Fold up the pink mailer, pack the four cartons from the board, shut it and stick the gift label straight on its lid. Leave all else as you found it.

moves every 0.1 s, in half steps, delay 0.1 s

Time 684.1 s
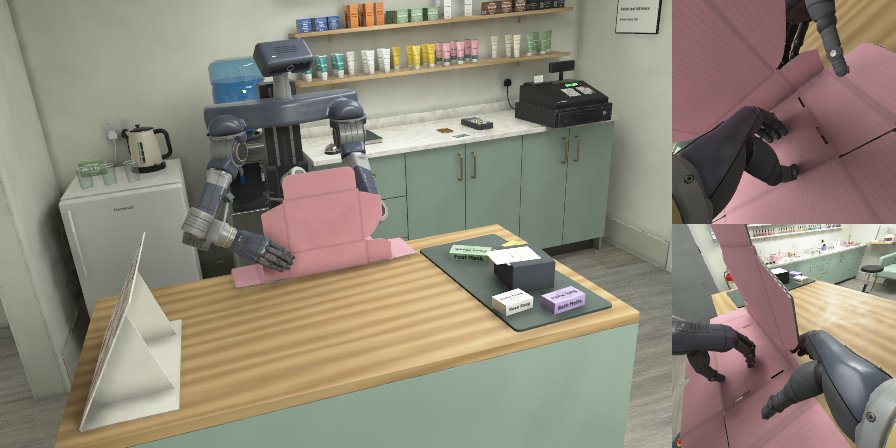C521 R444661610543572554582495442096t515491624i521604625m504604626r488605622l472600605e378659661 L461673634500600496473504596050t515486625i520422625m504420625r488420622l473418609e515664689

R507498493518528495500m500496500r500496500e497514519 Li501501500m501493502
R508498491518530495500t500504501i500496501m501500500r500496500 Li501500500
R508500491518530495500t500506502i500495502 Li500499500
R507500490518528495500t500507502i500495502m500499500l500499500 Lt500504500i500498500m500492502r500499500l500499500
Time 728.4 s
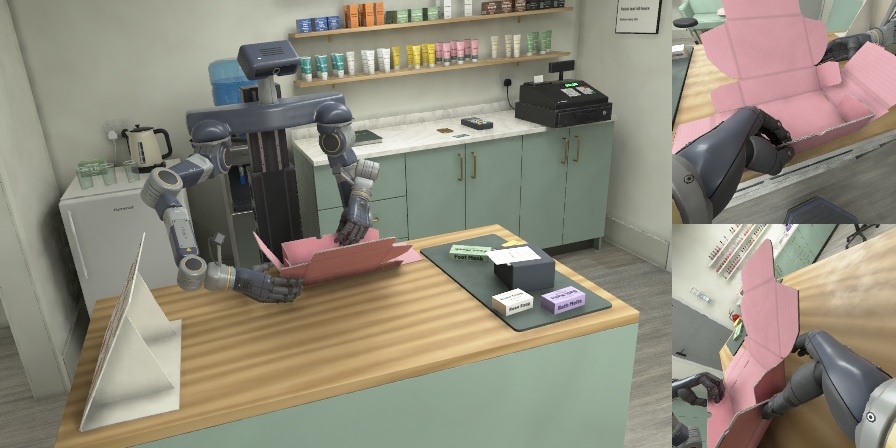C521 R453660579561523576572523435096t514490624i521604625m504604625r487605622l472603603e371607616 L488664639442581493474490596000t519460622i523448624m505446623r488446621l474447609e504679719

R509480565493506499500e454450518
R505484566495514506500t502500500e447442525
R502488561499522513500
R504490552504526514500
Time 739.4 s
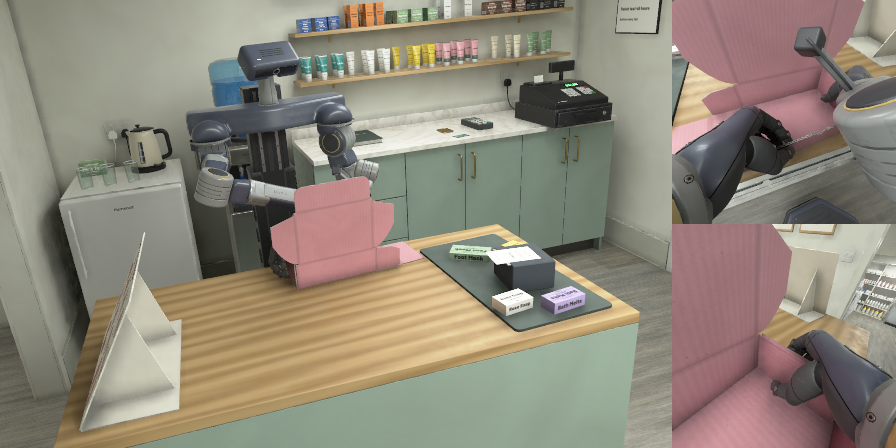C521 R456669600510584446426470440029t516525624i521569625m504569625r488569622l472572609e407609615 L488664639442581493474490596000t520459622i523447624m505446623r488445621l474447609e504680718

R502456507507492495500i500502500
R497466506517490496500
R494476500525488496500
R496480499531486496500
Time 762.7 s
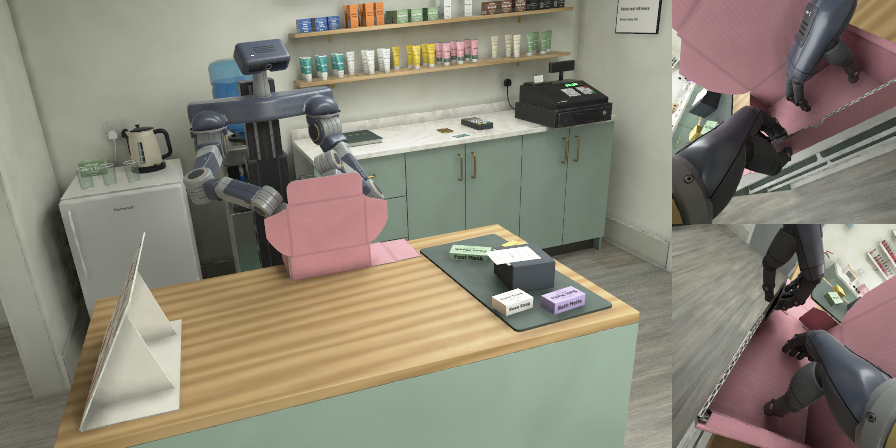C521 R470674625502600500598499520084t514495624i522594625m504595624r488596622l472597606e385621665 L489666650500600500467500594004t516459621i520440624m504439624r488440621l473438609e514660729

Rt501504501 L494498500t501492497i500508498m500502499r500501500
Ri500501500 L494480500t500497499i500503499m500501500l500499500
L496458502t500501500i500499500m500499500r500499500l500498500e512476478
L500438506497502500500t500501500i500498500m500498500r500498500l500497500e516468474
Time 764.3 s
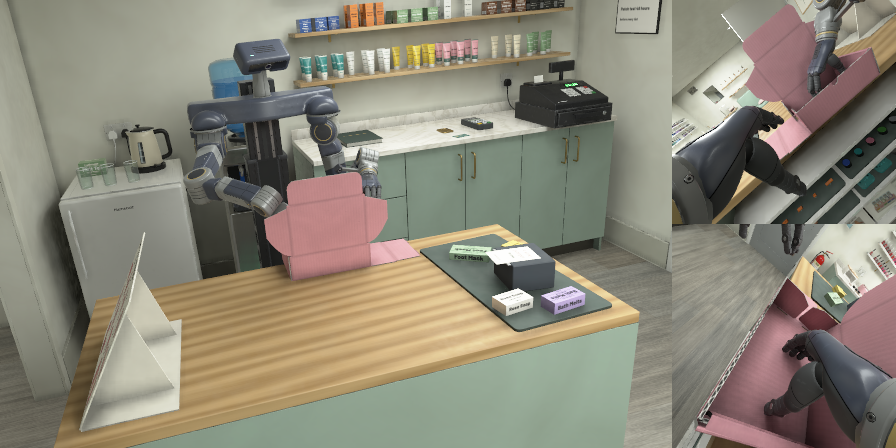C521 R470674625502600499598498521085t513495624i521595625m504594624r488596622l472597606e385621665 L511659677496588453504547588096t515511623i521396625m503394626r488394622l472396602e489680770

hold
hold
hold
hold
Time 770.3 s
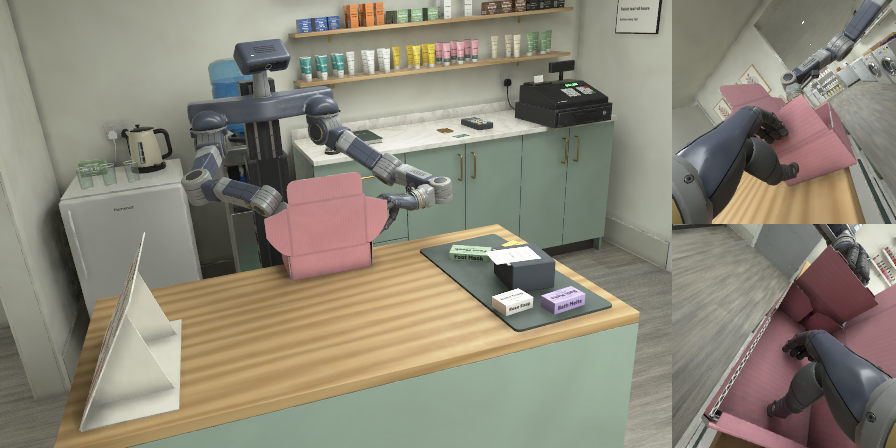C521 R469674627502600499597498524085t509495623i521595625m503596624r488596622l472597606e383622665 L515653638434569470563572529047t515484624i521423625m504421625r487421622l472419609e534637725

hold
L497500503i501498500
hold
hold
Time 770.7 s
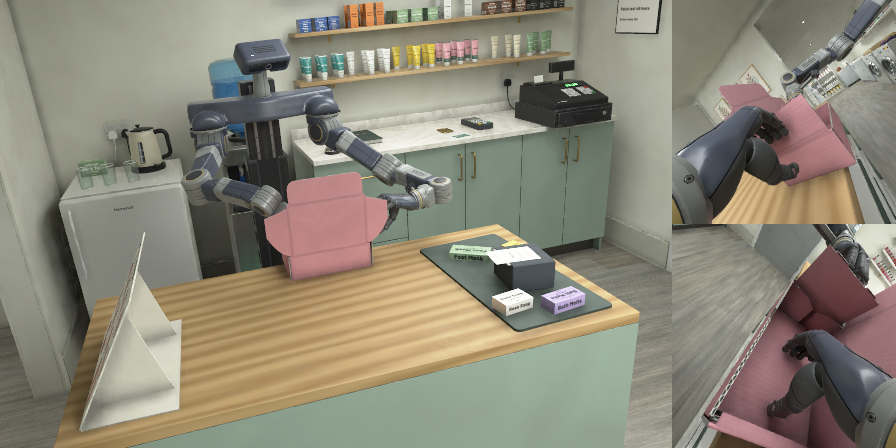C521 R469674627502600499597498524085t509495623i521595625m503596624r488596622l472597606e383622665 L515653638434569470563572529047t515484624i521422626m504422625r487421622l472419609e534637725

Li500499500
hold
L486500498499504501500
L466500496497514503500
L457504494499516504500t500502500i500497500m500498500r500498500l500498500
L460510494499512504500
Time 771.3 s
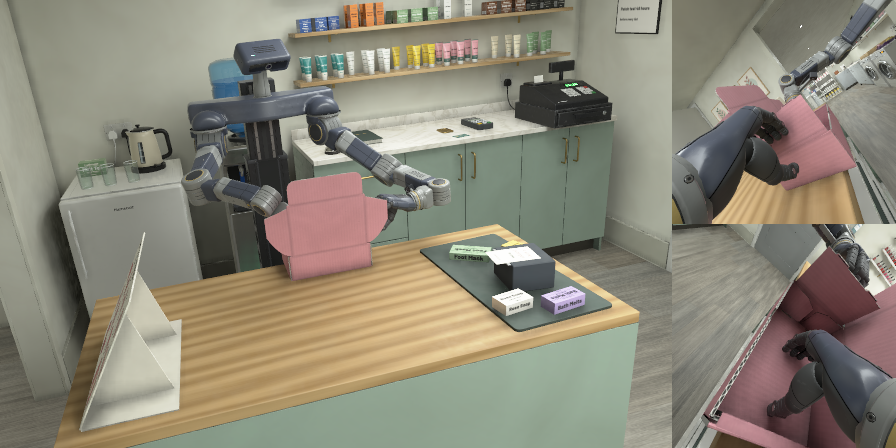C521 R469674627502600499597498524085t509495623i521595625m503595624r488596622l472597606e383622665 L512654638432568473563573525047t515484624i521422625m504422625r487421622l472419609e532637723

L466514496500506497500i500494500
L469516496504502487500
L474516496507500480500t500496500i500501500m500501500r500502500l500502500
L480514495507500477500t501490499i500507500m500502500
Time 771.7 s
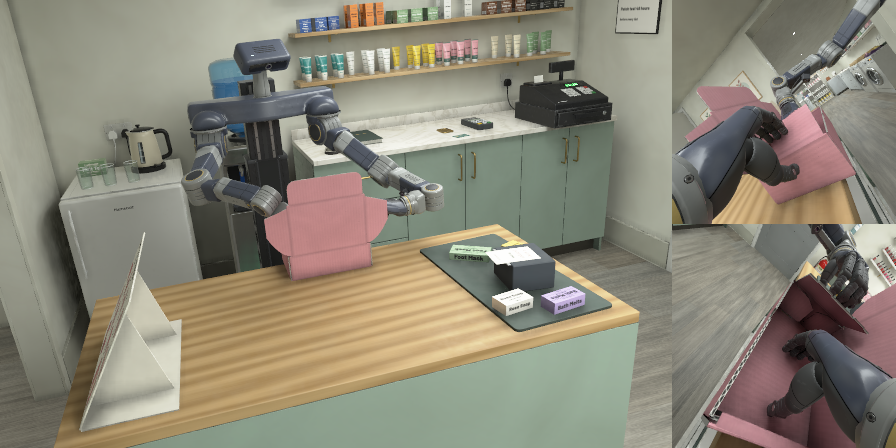C521 R469674627502600499597498524085t509495623i521595625m503595624r488596622l472597606e383622665 L505656637432570477566572522051t515486624i521419625m504421625r487420622l472418609e530637720

L484512497507500477500t501481497i500513499m500504500r500504500l500504500
L486508498507500477500t503469492i500518497m500508499e510486501
L489506498505500483500t502479495i500512498m500506499r500506500l500506500
Lt502487497i500507499r500507500l500507500
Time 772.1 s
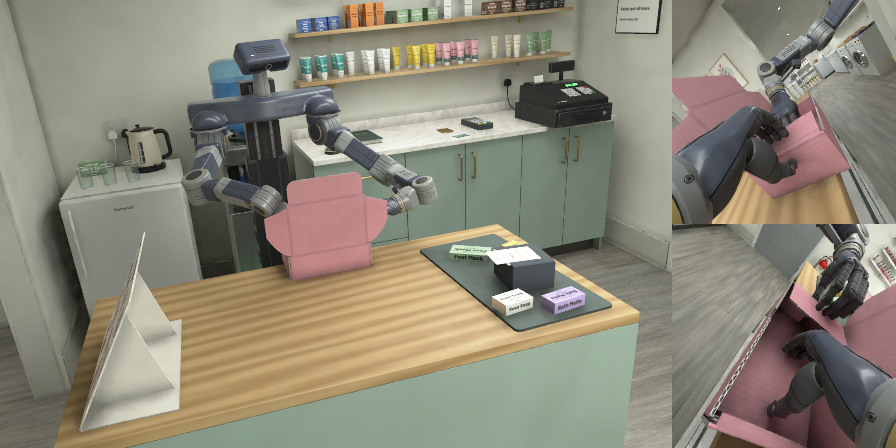C521 R469674627502600499597498524085t509495623i521595625m503595624r488596622l472597606e383622665 L503659636445582481577558526035t515477623i521428625m504425624r487423622l472421609e532636722

Lt501496499i500499500m500499500
Lt501500500i500497500m500497501
Lt500499500i500497501
Lt500499500i500497501
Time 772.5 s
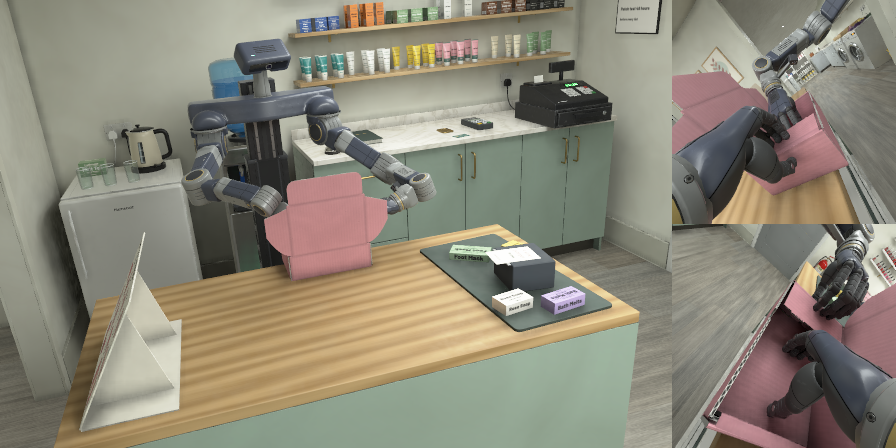C521 R469674627502600499597498524085t509494623i521595625m503595624r488596622l472597606e383622665 L503659636448584482579555527032t515476623i521430624m504428624r487430622l472428609e532635722

Lt500499501
Lt500499500
L490508499504500490500t500499500
L486514498509500475500
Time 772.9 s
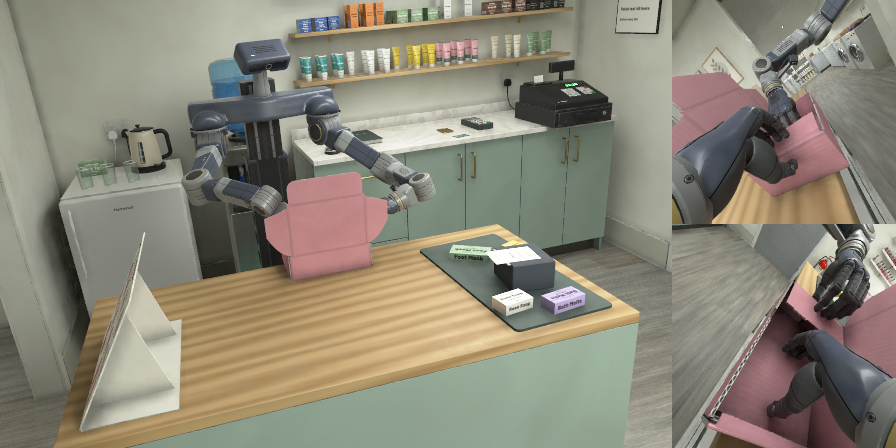C521 R469674627502600499597498524085t509495623i521595625m503595624r488596622l472597606e383622665 L503659636448583482579555526037t515479624i521428625m504426625r487430622l472428609e532635722

L486516498511500470500t501492499i500503499m500501500r500501500l500501500
L489516498511500467500i500503500
L491516498511500470500
L491518498510500474500
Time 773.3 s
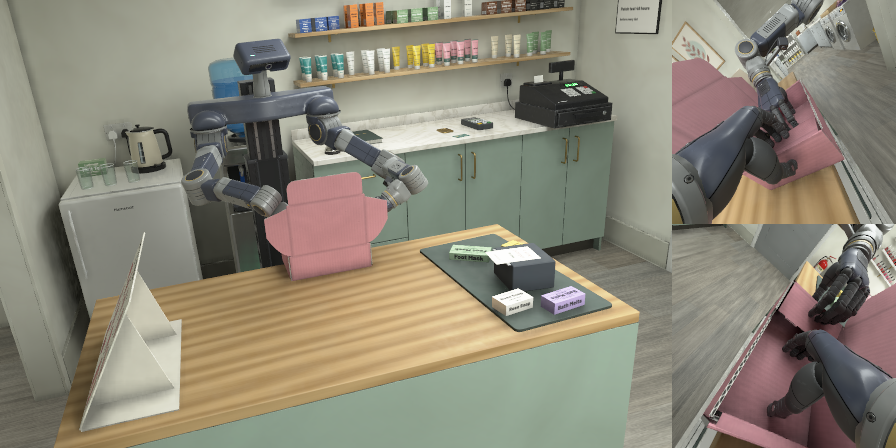C521 R469674627502600499597498524085t509495623i521595625m503595624r488596622l472597606e383622665 L502662636467594488589535530036t515478624i521429625m504426625r487430622l472429609e533631721

L493520496509502475500r500502500
L497518494507504477500
L504518487507510477500
L512520478507516474500i500502499m500501500l500501500
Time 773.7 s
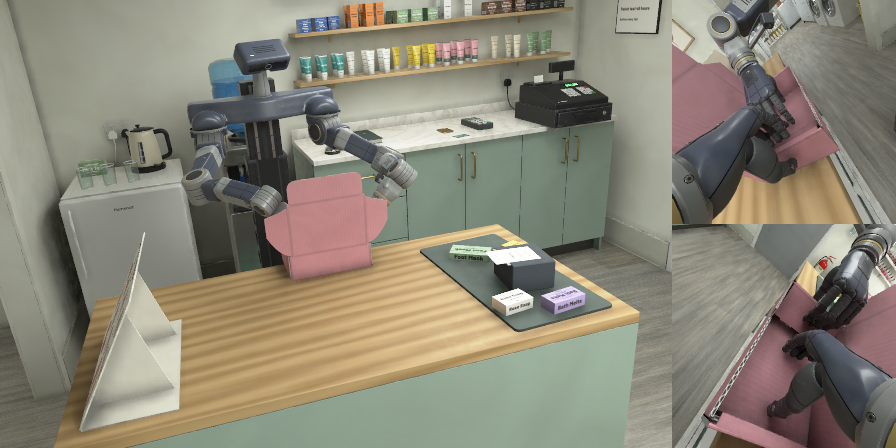C521 R469674627502600499597498524085t509495623i521595625m503595624r488596622l472597606e383622665 L502665635485599495594516530033t515477624i521429625m504427625r487431622l472429609e532627718

L513520477505516480500t500495499i500504499r500502499
L509520484504510487500m500502500r500503499l500502500
L505514494t500495499r500501500
Lt500495500i500504500m500502500
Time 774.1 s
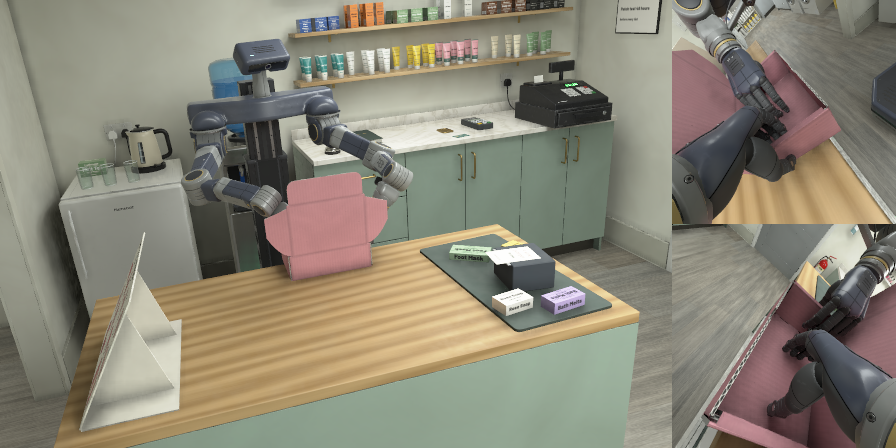C521 R469674627502600499597498524085t509495623i521595625m503596624r488596622l472597606e383622665 L505669631499600500598501520027t516471623i521430625m504428625r487432621l472430609e524621708

Lt500495499i500504499
Lt500494499i499506499m500502500r500501500l500501500
Lt500493499i499508499m500503500r500502500l500502500
L500500503t500492498i499509499
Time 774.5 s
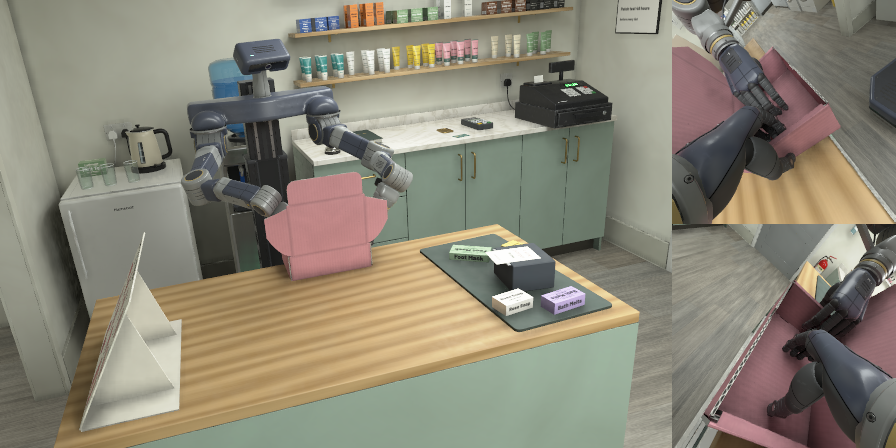C521 R469674627502600499597498524085t509495623i521595625m503596624r488596622l472597606e383622665 L505669631500600500598500520024t516469623i521431625m504430625r487432622l472431609e524621708

L501498501t501490497i500510498m500503499r500502499l500502500
Lt501488496i500511497m500504499r500503499l500502500
Lt501487496i500512497m500505499
L499498501t501486496
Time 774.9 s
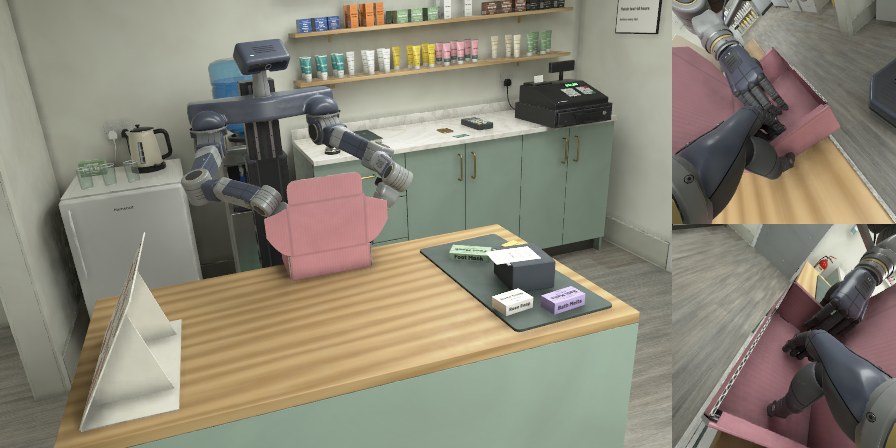C521 R469674627502600499597498524085t509495623i521595625m503596624r488596622l472597606e383622665 L505669631500600500598500520021t516468623i521432625m504432624r487433621l472433609e524620708

L499496501t501485495i499512497
Lt501483495i499513497l500501500
Lt502482494i499514497m500505499
L499496501t502481493i500515496l500502500
L499494501t502479492i500516495m501506498r501502500
Lt502477492i500517495m501507498l501502500
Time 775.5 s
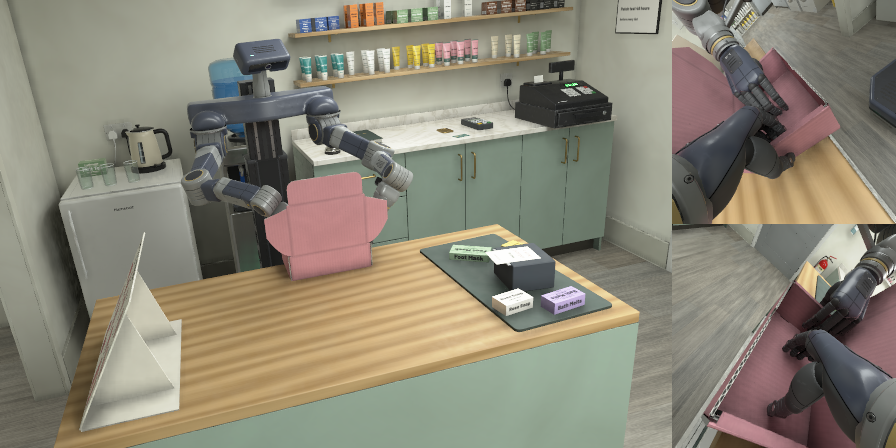C521 R469674627502600499597498524085t509495623i521595625m503596624r488596622l472597606e383622665 L505669631500600500598500520020t516468623i521433626m504433625r487434621l472436609e524621708

hold
Lt502475490i499518495r500503499
L499496501t502474489i498519494m500508498l500501500
Lt503472488m500508497
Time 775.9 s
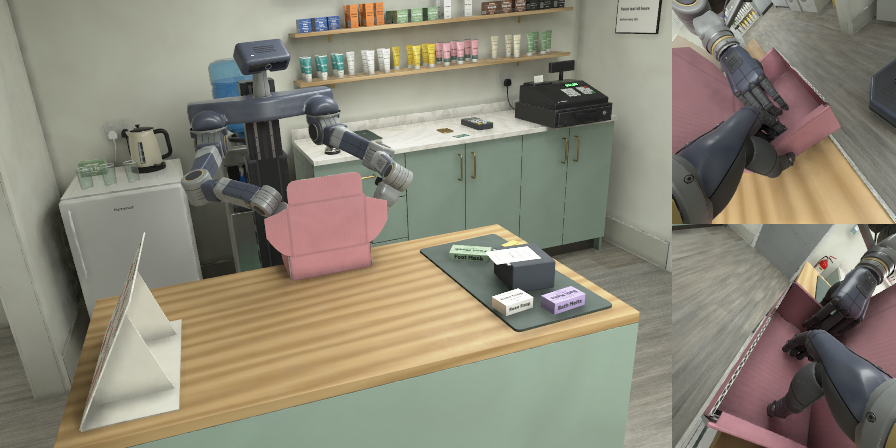C521 R469674627502600499597498524085t509495623i521595625m503596624r488596622l472597606e383622665 L505669631500600500598500521018t516467624i522434626m504434625r488435621l473437609e525620708

Lt503471487i499519493l500501500
hold
Lt503470486i500519493m500507498r500502500l500501500
L493494499500502500500
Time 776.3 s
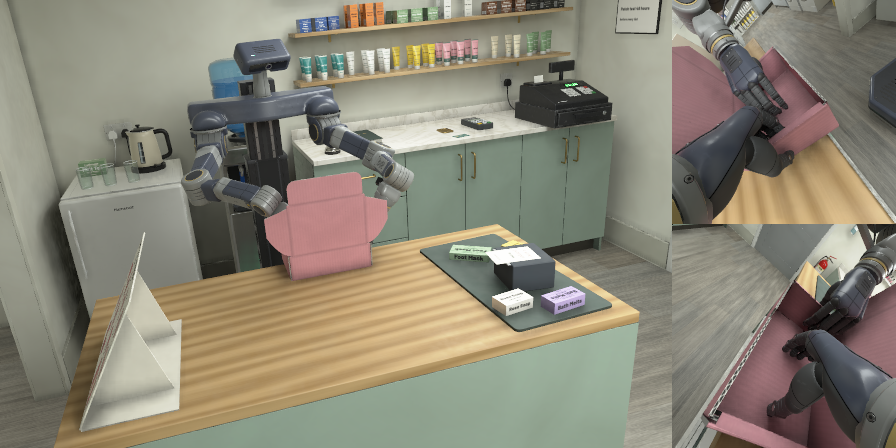C521 R469674627502600499597498524085t509495623i521595625m503595624r488596622l472597606e383622665 L506669631500600500598500521010t516463623i521438625m504438624r488437620l473438609e525620708

Lt504470486i499517494m500505499r500502500l500502500
Lt504470485i498515494m500505499r500502500l500502500
Lt504469484i498516494r500502500l500502500
Lt504467483i498518493m500506498r500502500l500502500
Lt504466481r500503499
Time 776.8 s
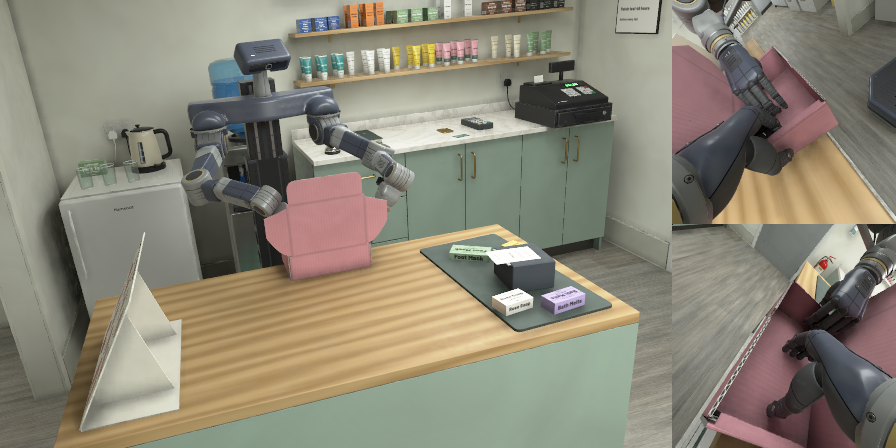C521 R469674627502600499597498524086t509494623i521595625m503595624r488596622l472597606e383622665 L506669631500600500598500520004t516461623i521442624m504442624r488441621l473441609e524620708

L490496499i499519492
L490504499t505465480m501506497r500502499
L490512499
L490518502
L490524502e494504497
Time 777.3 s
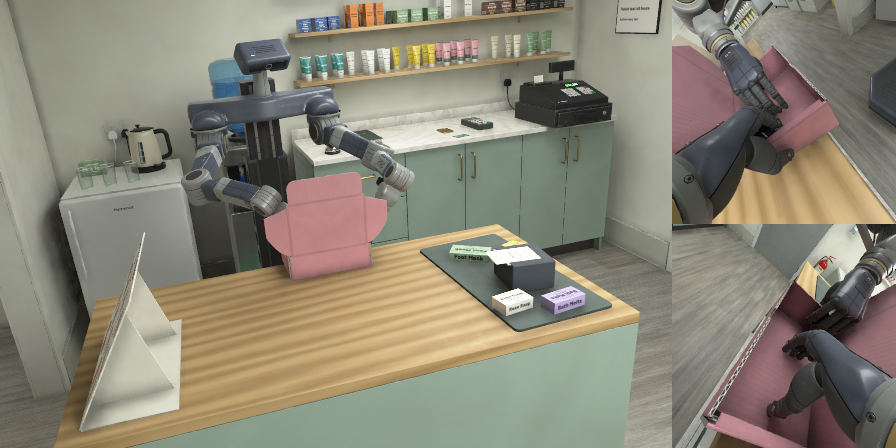C521 R469674627502600499597498524086t509494623i521595625m503595624r488596622l472597606e383622665 L506669631500600500598500520003t517461623i524443625m505443623r488443620l473442609e524620708

L490526502
hold
hold
L492522500
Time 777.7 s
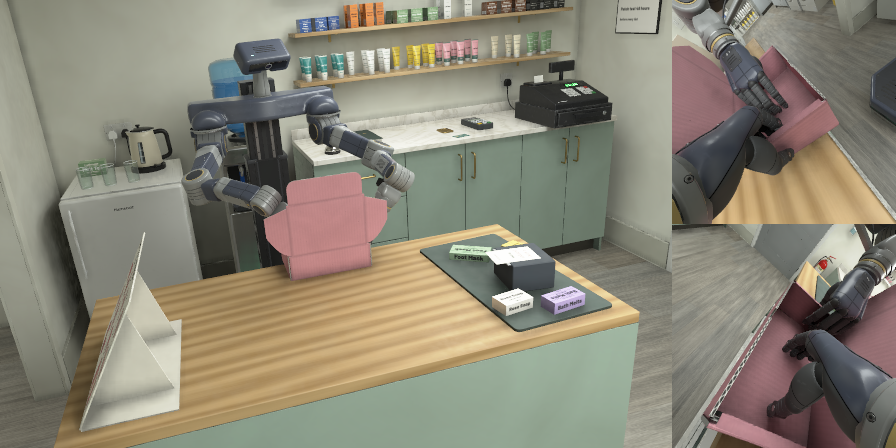C521 R469674627502600499597498524086t509494623i521595625m503595624r488596622l472597606e383622665 L506669631500600499598501521003t517461623i524443625m505443623r488443620l473442609e524620708

L492520500t502475488i496513494m500504498
Lt500491497i498504499m500501500
L493518502t500501500i501499500m500499500r500499500l500499500
L494514500500500500500t500502500i501498500m500498500r500497500l500497500
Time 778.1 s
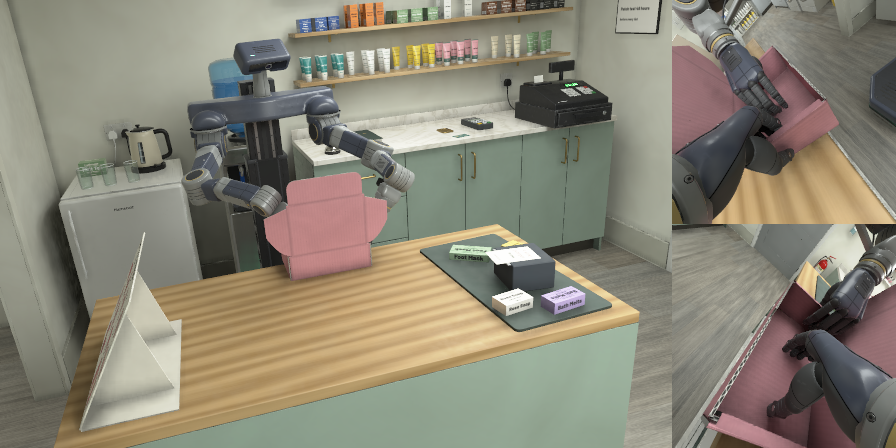C521 R469674627502600499597498524086t509494623i521595625m503595624r488596622l472597606e383622665 L506669631500600500598501520004t517462623i522443624m505443623r488443620l473442609e524619707

L496506499t500499500i501499500m500499500r500499500l500499500
L499498501t500499499i501498500m500498500r500498500l500498500
Lt500503499i501495500m500495500r500495500l500494500
L499496501t499507499i499493500m500493501r500493501l500491500
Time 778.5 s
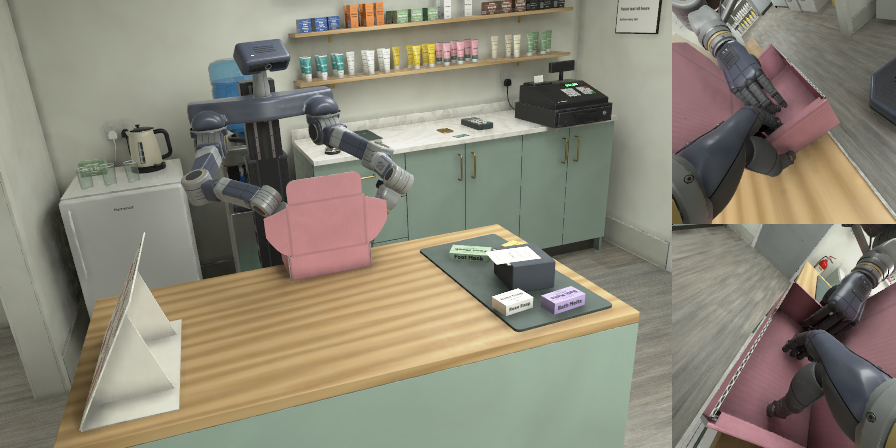C521 R469674627502600499597498524086t509495623i521595625m503595624r488596622l472597606e383622665 L506671630500600499598501520010t517466624i524441625m505441623r488441620l473440609e524620708

L499496501t498508501m499495502
L501494501t498508501i497493501m499494502r500494502l500493500
L503490503499500501500t499506501i498494501m499494501r500494501l500494500
L503470508495498506500i498495500m500494500r500494501l500495500
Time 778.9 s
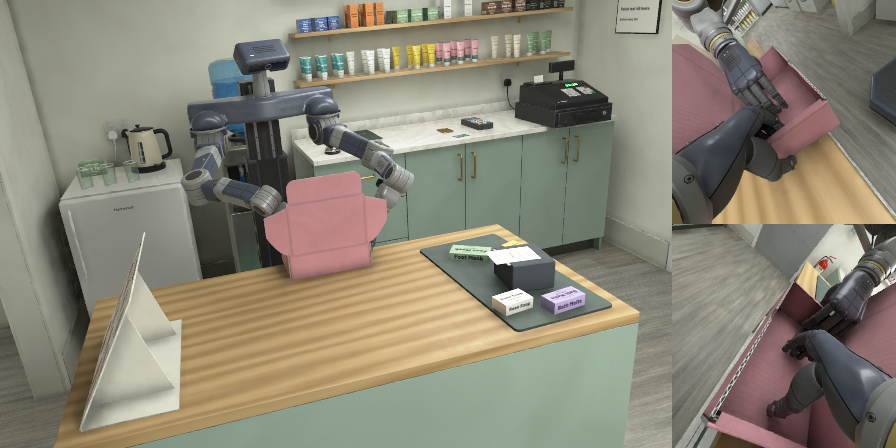C521 R469674627502600499597498524086t509495623i521595625m503595624r488596622l472597606e383622665 L506670630499600500598501520025t516474624i523434625m504434625r488434621l473431609e524620708

L504448514493494510500t500503500i499497500
L505436518492494515500
L507438517492494515500t500501500
L516456515495496509500
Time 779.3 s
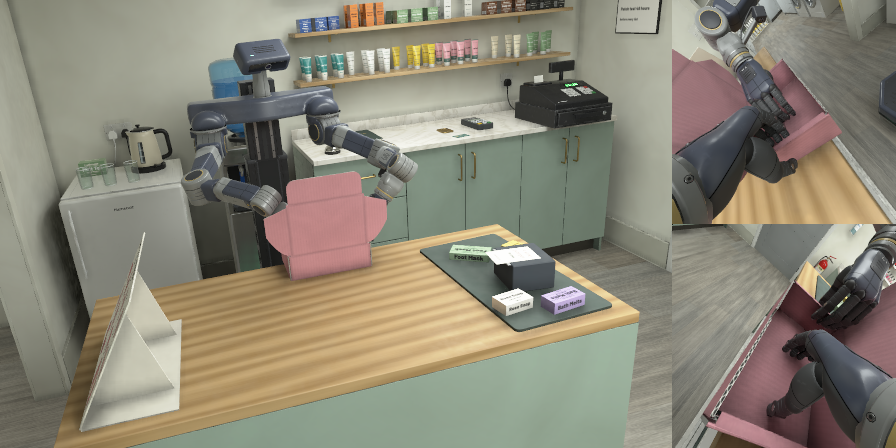C521 R469674627502600499597498524086t509495623i521595625m503595624r488596622l472597606e383622665 L507660633492600494597509523034t515478624i521429625m504428625r488428622l473426609e530620713

L522476512497498506500e515488511
L515490508
hold
L500500500
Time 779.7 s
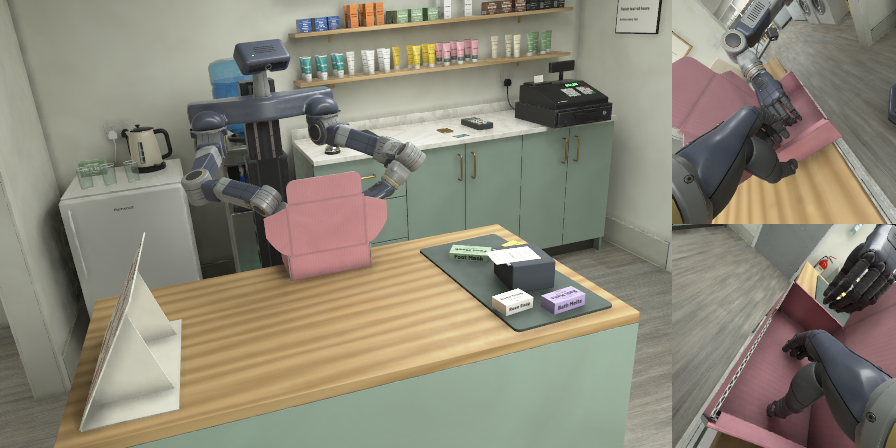C521 R469674627502600499597498524086t509495623i521595625m503595624r488596622l472597606e383622665 L510653635488599491596514525035t515478624i521428625m504428625r488428622l473426609e534619717

hold
L499500501
hold
hold
L500514500
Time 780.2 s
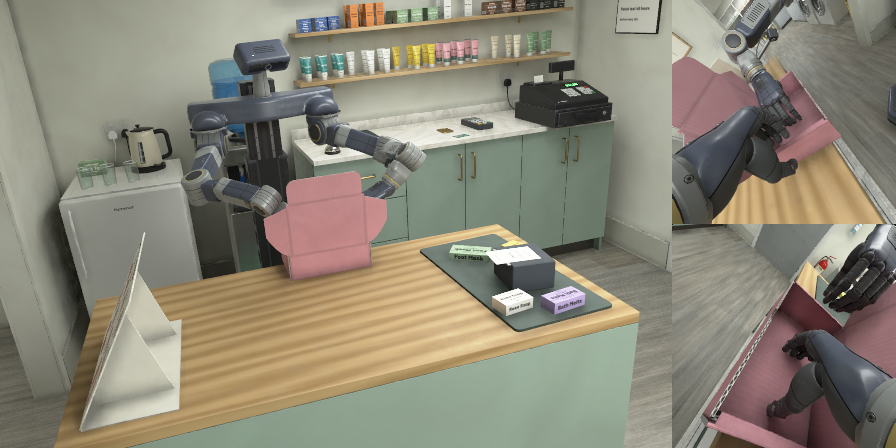C521 R469674627502600499597498524086t509495623i521595625m503595624r488596622l472597606e383622665 L510653635487599492596514525035t515478624i521428625m504428625r488428622l473426609e534619717

L500528500
L499530501
L499526501
L501522501m500500501
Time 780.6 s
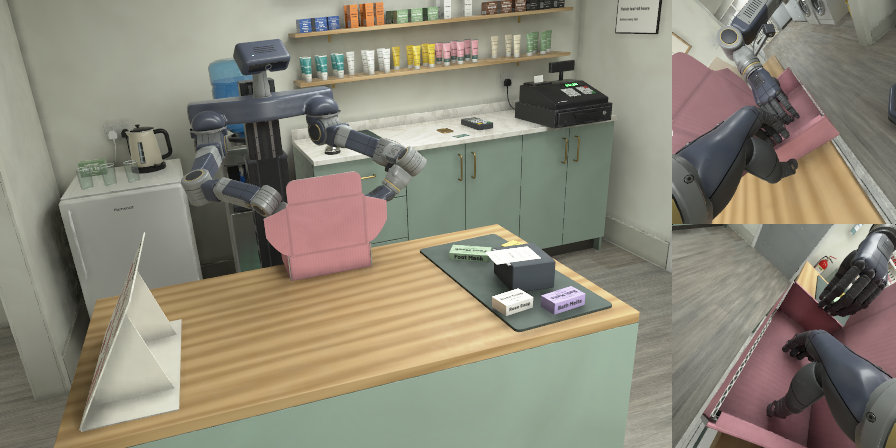C521 R469674627502600499597498524086t509495623i521595625m503595624r488596622l472597606e383622665 L510657635487599491596515524035t515478624i521427625m504428624r488428622l473426609e534621717

hold
L504518501503500497500i500502500m500499503
hold
hold
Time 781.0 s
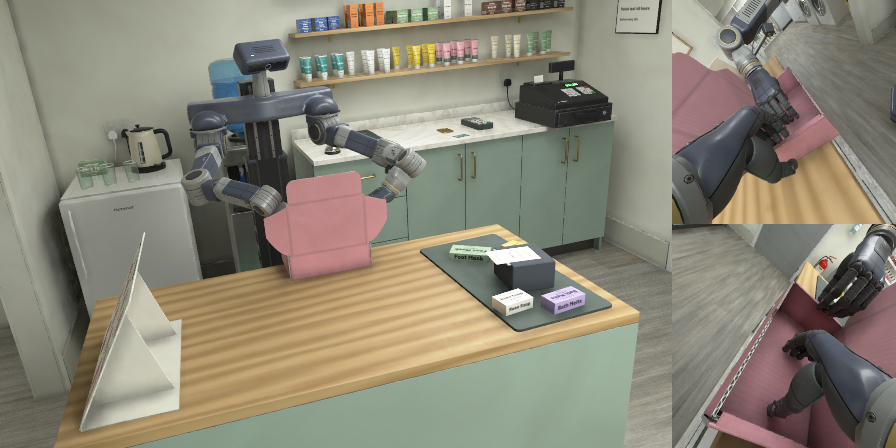C521 R469674627502600499597498524086t509495623i521595625m503596624r488596622l472597606e383622665 L510657635486599490596516524035t515478624i521427625m504429623r488428622l473426609e534621717

Li500504500m500502501
L503492503
L503472503i500504499m500503500r500502500
L504470501i500505499m500503499
